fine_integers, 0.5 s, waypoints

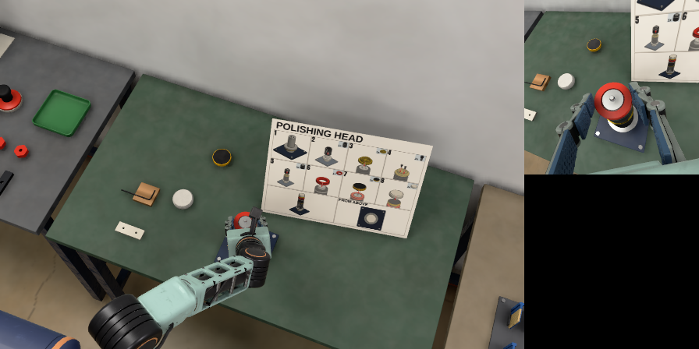R 459 -121 199, 66 22 -72, 31 -95 0, 58. Base. Camera -153 -289 1614, 47 10 -88, 20 -98 0
45893,-12097,19939,-27744,-4360,-11180,5794,0,0,0

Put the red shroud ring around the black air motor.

45862,-12109,19849,-27742,-4342,-11184,7513,1,-2,0
